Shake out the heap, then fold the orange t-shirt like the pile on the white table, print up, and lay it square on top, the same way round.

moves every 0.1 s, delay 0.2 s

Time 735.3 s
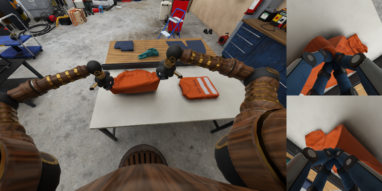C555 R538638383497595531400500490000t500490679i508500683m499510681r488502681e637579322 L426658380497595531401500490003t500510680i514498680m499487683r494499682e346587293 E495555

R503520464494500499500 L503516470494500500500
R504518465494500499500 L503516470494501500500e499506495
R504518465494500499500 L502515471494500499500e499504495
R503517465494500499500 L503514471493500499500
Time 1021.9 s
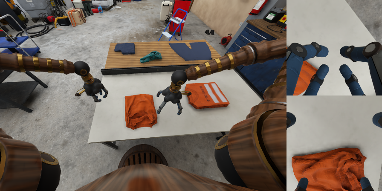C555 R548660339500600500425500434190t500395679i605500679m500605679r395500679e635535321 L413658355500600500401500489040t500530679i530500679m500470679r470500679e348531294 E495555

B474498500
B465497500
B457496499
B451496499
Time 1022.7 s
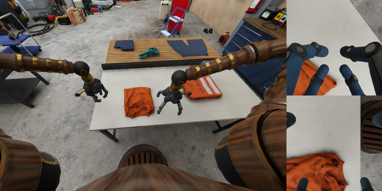C555 R548660339500600500425500434190t500395679i605500679m500605679r395500679e635535317 L413657355500600500401500489040t500530679i530500679m500470679r470500679e349531290 E495555

B432494500
B431494500
B432494499
B434494499
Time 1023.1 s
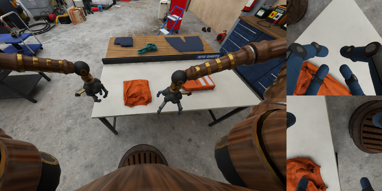C555 R548660339500600500425500434190t500395679i605500679m500605679r395500679e635535321 L413657355500600500401500489040t500530679i530500679m500470679r470500679e348531294 E495555

B437495500
B441495500
B446495499
B452495499
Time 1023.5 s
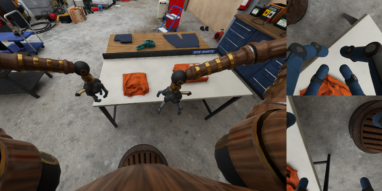C555 R548660339500600500425500434190t500395679i605500679m500605679r395500679e635535319 L413657355500600500401500489040t500530679i530500679m500470679r470500679e349532291 E495555

B459496500
B467497500
B476498500
B484499500
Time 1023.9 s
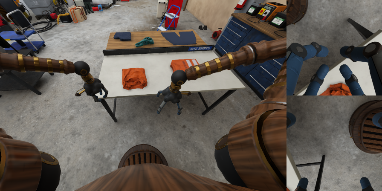C555 R548660340500600501425501434190t500395679i605500679m500605679r395500679e635535321 L413657356500600500401500489040t500530679i530500679m500470679r470500679e348532294 E495555

hold
hold
hold
hold
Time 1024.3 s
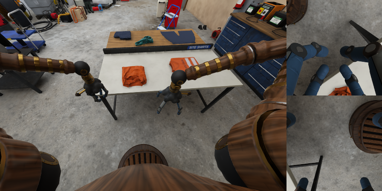C555 R548660340500600501425501434190t500395679i605500679m500605679r395500679e634535323 L413658356500600500401500489040t500530679i530500679m500470679r470500679e348532295 E495555

hold
hold
hold
hold
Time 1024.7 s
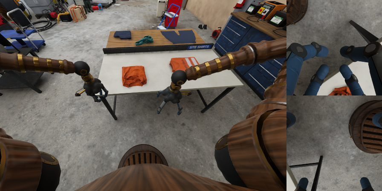C555 R548660339500600500425500434190t500395679i605500679m500605679r395500679e635535321 L413658355500600500401500489040t500530679i530500679m500470679r470500679e348531293 E495555

hold
R500501499 L500501499
R500507499e499508501 L500506499e501509502
R500515498e499517501 L500514499e501518502
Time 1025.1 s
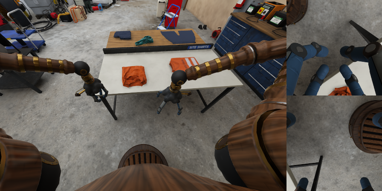C555 R548660339500600500425500434190t500395679i605500679m500605679r395500679e635535321 L413658355500600500401500489040t500530679i530500679m500470679r470500679e348532294 E495555

R500521499e500523501 L501521499e501524502
R501523500e500525501 L501523499e501525503
R501522499e499524501 L500522499e500525502
R500516499e499519500 L500516499e500520501
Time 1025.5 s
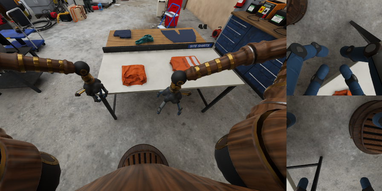C555 R548660339500600500425500434190t500395679i605500679m500605679r395500679e635537322 L413658355500600500401500489040t500530679i530500679m500470679r470500679e348533294 E495555

R500508499 L500508499
hold
hold
hold
